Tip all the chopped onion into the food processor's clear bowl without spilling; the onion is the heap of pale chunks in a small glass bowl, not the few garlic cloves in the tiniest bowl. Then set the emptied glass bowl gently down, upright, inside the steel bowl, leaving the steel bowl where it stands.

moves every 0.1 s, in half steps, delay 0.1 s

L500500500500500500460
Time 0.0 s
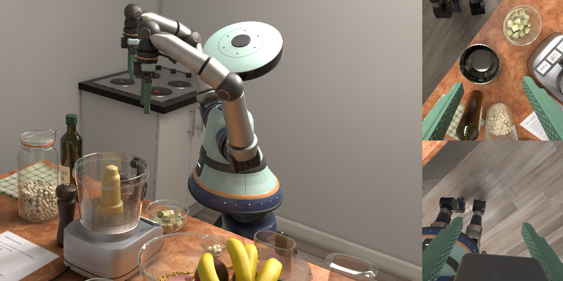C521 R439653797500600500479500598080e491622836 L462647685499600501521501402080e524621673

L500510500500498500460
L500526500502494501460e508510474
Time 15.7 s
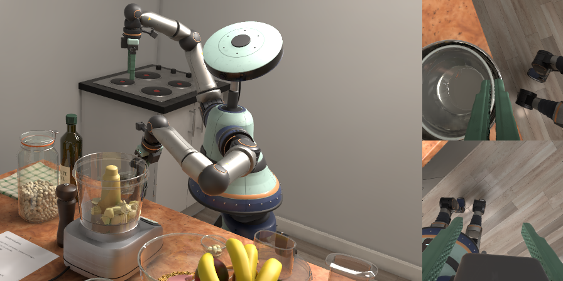C521 R439653797500600500479500598080e491622836 L459715707476590535574493566005e518679633

hold
hold
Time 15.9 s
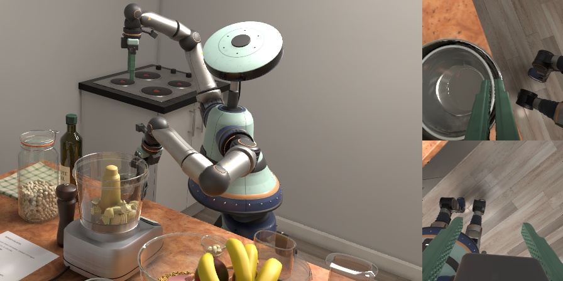C521 R439653797500600500479500598080e491622836 L459716707476590535574494567005e518679632

hold
L500502500500500500517
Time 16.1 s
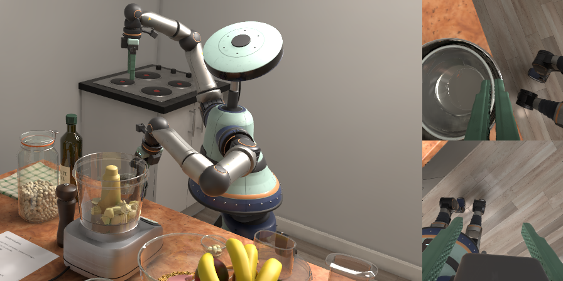C521 R439653797500600500479500598080e491622836 L459716707476590535574494567005e518679632

hold
hold
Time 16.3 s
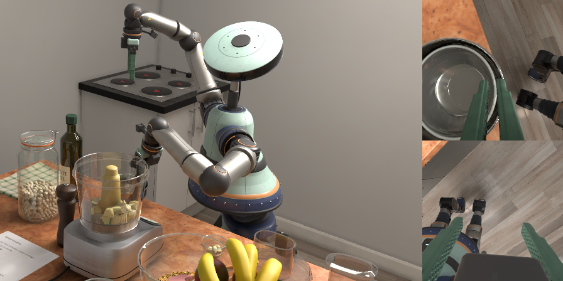C521 R439653797500600500479500598080e491622836 L459716707476590535574494567010e518679632

hold
L500494500
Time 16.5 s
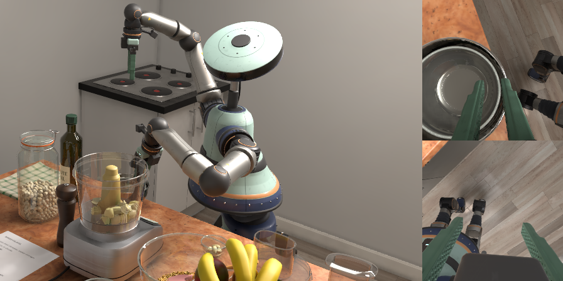C521 R439653797500600500479500598080e491622836 L459716707476590536574493567022e518679632

L502484501
L502464501500500500540
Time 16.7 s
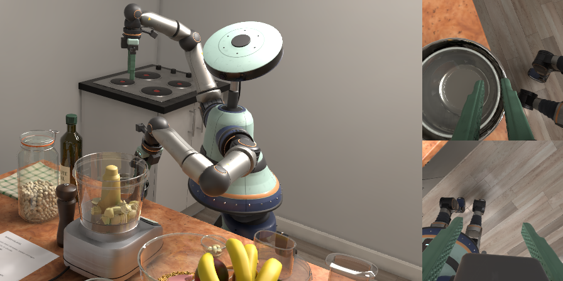C521 R439653797500600500479500598080e491622836 L459715707476590536574494567022e518679632

L502444497500500500540
L504428493500500500540
